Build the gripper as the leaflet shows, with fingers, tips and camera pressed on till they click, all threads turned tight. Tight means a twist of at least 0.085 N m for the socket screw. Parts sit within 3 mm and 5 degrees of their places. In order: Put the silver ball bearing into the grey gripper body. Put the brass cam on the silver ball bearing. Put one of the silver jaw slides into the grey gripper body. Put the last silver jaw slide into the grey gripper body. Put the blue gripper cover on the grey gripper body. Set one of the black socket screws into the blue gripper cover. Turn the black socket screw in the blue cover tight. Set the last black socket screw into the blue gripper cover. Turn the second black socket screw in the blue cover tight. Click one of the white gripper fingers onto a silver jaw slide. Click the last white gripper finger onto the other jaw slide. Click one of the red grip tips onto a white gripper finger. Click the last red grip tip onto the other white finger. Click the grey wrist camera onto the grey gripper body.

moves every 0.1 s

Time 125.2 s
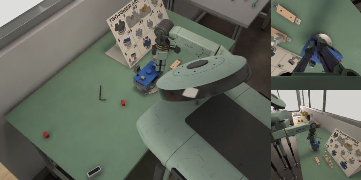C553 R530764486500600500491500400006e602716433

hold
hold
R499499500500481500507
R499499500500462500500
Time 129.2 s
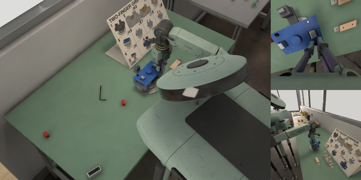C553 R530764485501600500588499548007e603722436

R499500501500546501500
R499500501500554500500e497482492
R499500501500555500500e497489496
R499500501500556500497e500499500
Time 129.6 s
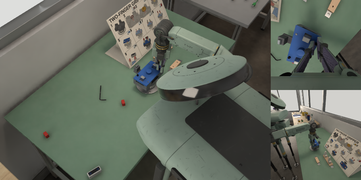C553 R530764485501600500598499479007e602715433

R499500501500554500500e501501500
R499500501501556500500e500501500
R499500501501555500500e501502500
R500500501500555501500e500499499
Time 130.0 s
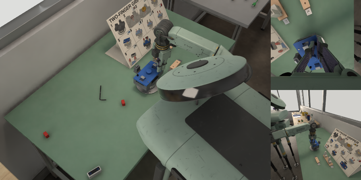C553 R530765486501600500542500409006e602715433

R500500501500550501500e501503501
R500500501501541500500e501504502
R499499501501508500500
R499499500500473500507e502509504
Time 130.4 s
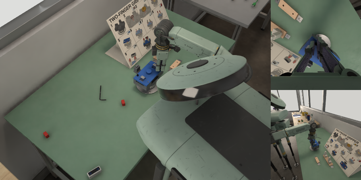C553 R530765486501600500504500400006e602717434

R499499500500454500500
R499499500500446500500
R499501499500445500500e501511505
R500501499500446500500e501505501
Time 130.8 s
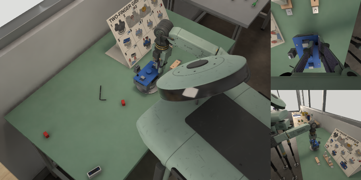C553 R530764485500600500571500430013e603723437

R500500499500445500500e500498499
R500500500500445500500e500498499
R500500500500444500500e500498499
R500500500500446500500e500504502
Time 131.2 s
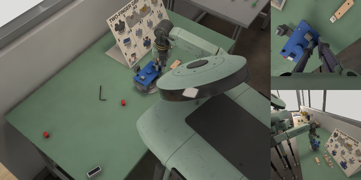C553 R530764485500600500599500517013e603723436

R500500499500450500500e500500500
R500500499500457500500
R500500499500475500500
R500500500500491500500
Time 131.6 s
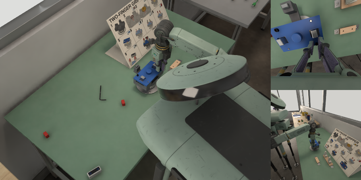C553 R530765485500600500578500563013e604725437

hold
hold
R499500500500519500494
R499500501500538500500
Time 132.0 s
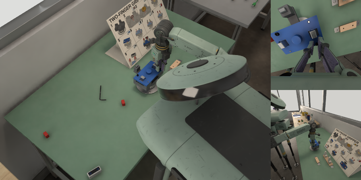C553 R530765485500600500588500547011e603723437

R500500501500549500500
R499500501500554501500
R499500501500554501500e498488494
R499500501500555500500e500500500
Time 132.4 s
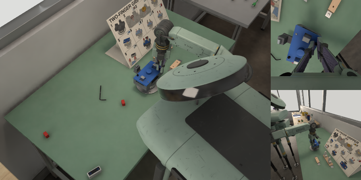C553 R530765485500600500596500470007e602715433

R499500501500555500497e499499500
R499500501500556500500e500502501
R499500501501556500500e501501500
R499500501501554500500e501501500
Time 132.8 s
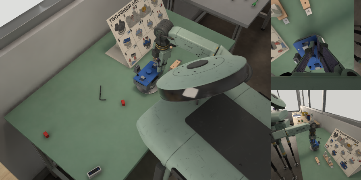C553 R530765485501600500542500409007e602716433

R500499501500550501500e500499499
R500499501500540501500e500497498
R499499501501507500500
R499499501501474500506
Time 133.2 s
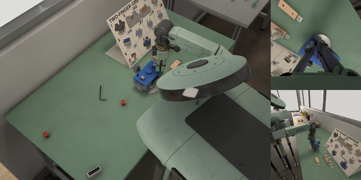C553 R530765485501600500504500400007e602715433

R499499500500454500500
R499499499500446500500
R499500499500445500500e501512505
R500501500500445500500e500505502
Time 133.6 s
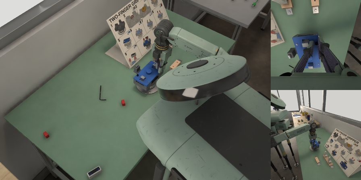C553 R530764485500600500572500431013e603723436

R500500500500446500500e500502501
R500500500500444500500e500498499
R500500499500444500500e500500500
R500500499500446500500e499501501
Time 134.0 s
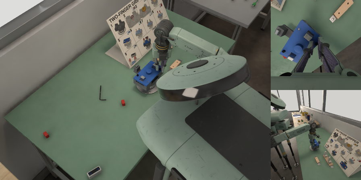C553 R530764485500600500599500517013e603723436

R500500500500449500500e500502501
R500500500500461500494e500498499
R499500500500493500500
R499500500500527500500
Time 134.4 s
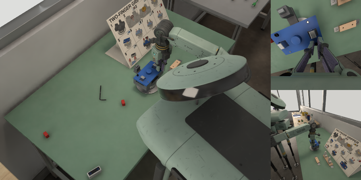C553 R530765485501600500588499547008e603722436

R499500500500546500500
R499500500500553500500e497483492
R499500501500555501500e498490495
R499500501500556501500e500500500
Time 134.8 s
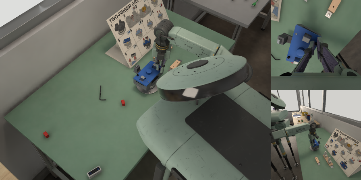C553 R530765485500600500598500481007e602715433

R499500501500556500500e500500501
R499500501500555500500e500501501
R499500501501555500500e500502501
R499500501501554500500e500499499
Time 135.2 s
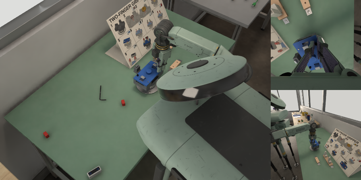C553 R530765485501600500551500414007e602715433

R500500501500551501500e501502500
R500500501500541501500e501503501
R499500501500508500500
R499500501501473500506
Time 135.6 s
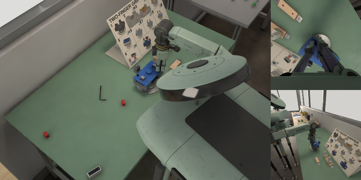C553 R530765485501600500510499401007e602716433

R499500500500454501500
R499500499500446500500e502517508
R499500499500445500500e501510505
R500500499500446500500e500503501
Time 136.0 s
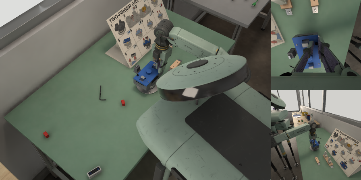C553 R530765485500600500571500430013e603723437

R500500500500444500500e500502501
R500500500500444500500e499497499
R500500500500444500500e500502501
R500500499500446500500e500500500
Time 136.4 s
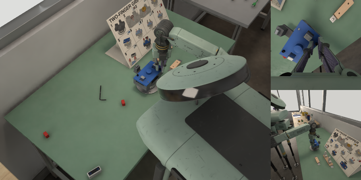C553 R530765485500600500599500516013e603723437

R500500499500450500500e500502501
R500500499500460500494e500495497
R499500500500492500500e499484492
R500500501500527500500
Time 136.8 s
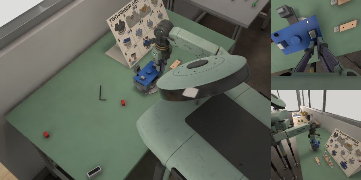C553 R530765485501600500588500548008e603720435

R499499500500546500500e497481491
R499499501500554500500e498490496
R499499501500555500497e500499500
R499499501501556500500e500499500
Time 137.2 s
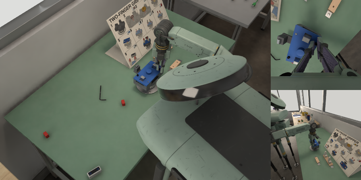C553 R530765485501600500595499470007e602715433

R499499501501556500500e500502501
R499499501501555501500e500501500
R499499501500555501500e500500500
R500499501500554500500e500501501
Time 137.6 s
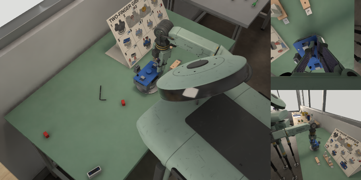C553 R530765486500600500541499409006e602715433

R500499501500550500500e500500500
R500499501501543500500e501500499
R499499501501526500500
hold
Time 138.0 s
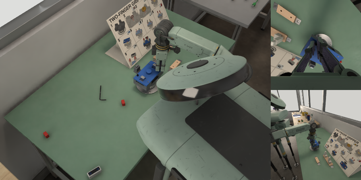C553 R530765486501600500492500400006e602715433

R499499501500501501500
hold
R499499500501496500507
R499499500501481500500
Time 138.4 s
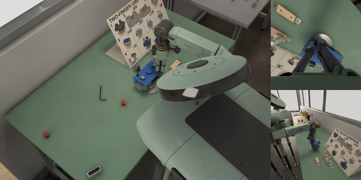C553 R530765486501600500493500400006e602715433

R499499500500464501500e503520509
R499500500500452500500
R500501500500447500500e502515507
R500500499500445500500e501507503
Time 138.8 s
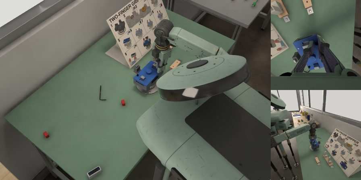C553 R530765486500600500564500423013e603723436

R500500499500444500500e500498499
R500500500500445500500e499498500
R500500500500445500500e499497499
R500500500500446500500e500502501
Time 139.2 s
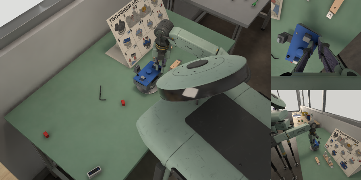C553 R530765485500600500600500496013e603723436

R500500499500445500500e500502501
R500500499500450500500e499499500
R500500499500460500494e499494497
R499500500500493500500
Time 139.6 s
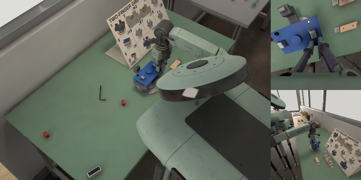C553 R530765485500600500583500555012e603722436

R499500500500527500500
R499500500500546500500
R499500501500553500500e498488495
R499500501500555500497e499495498
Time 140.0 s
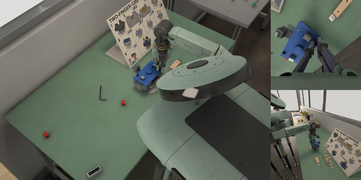C553 R530765485500600500600499490007e602716433

R499500501501555500500e500499500
R499499501501555500500e501502501
R499499501500555501500e500500500
R499499501500555501500e500502501
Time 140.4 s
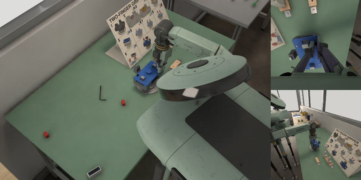C553 R530765485500600500559500420007e602715433

R499499501501554500500e500500500
R500499501501550500500e500502501
R500499501500541500500
R499499501500508501500
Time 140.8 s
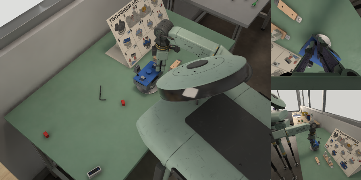C553 R530765486501600499500499400006e602715433

R499499500500474501507e503515507
R499499500500454500500
R499499500500447500500
R499500499500443500500e501511505
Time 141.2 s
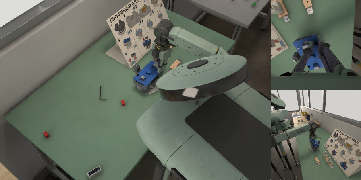C553 R530765485500600500564500423013e603722437

R500501499500445500500e501504501
R500500499500446500500e501501499
R500500500500445500500e500497498
R500500500500444500500e500500500
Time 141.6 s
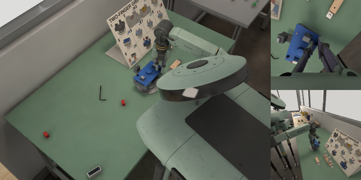C553 R530765485501600500600499496013e603723436

R500500500500445500500e500500500
R500500499500449500500e500501500
R500500499500460500494e500499499
R499500500500494500500
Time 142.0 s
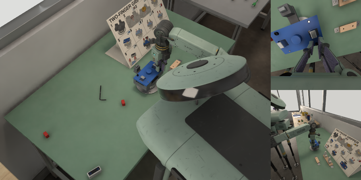C553 R530765485500600500583500556013e603723436

R500500501500527500500
R499500500500546501500
R498499500500554501500e497483492
R499499501500555500497e497489496
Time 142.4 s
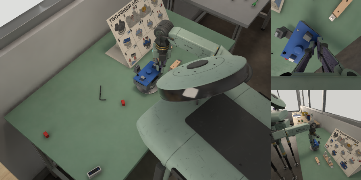C553 R530765485500600500600500500007e602716433

R499499501500555500500e499499501
R499499501500555500500e500500501
R499499501500555500500e501500500
R500499501501554500500e501502500
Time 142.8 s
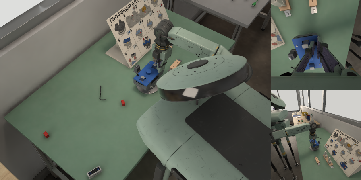C553 R530765485501600500560499420006e602715433

R500499501501555500500e500499499
R500499501500552501500e501502500
R500499501500540501500e501503501
R499499501500507500500
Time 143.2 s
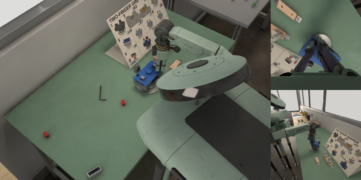C553 R530765486500600499500499400006e602716433

R499499500501473500507
R499499500501453500500
R499499499500446500500
R499500499499444500500e501512506
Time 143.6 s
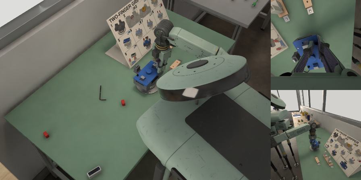C553 R530765485500600500556500417013e603723437

R500501500500446500500e500499499
R500500500500445500500e500498499
R500500499500445500500e500497498
R500500500500445500500e500502501
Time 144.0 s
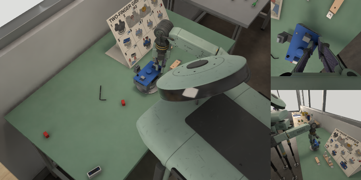C553 R530765485500600500599500485013e603723436

R500500500500446500500e500500500
R500500499500450500500e500502501
R500500499500456500500e500495497
R499500500500474500500
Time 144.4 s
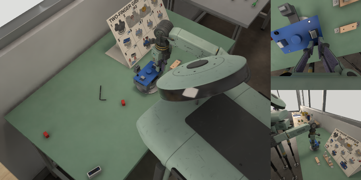C553 R530765485500600500579500561013e603722436

R500500500
hold
hold
R500500500500519500494e499488494
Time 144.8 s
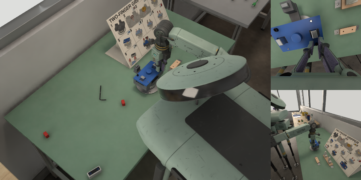C553 R530765485500600500580500560013e603722436

R500500500500538500500
R500499500500548500500e497481491
R499500501500552500500e498492497
R499500501500554501500e500500500
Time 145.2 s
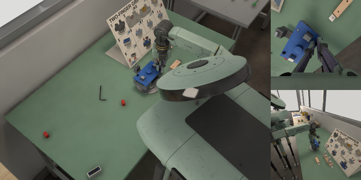C553 R530765485501600500600499490007e602715433

R499500501501556500500e500499500
R499500501501555500497e500502501
R499499501500555500500e500500500
R500499501500554501500e500502501
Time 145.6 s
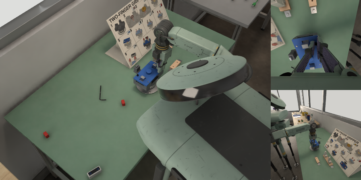C553 R530765485501600500568499426006e602715433

R500499501500554500500e501502501
R500499501501551500500e500500500
R500499501501541500500e501501500
R499499501500508500500
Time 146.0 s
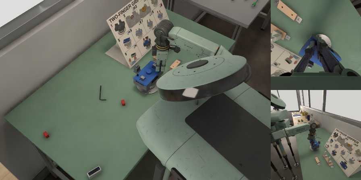C553 R530765486501600500500500400006e602716433

R499499500500472500507e502518509
R499499500500454501500
R499499500500447501500e502514506
R500500499500445500500e501507503
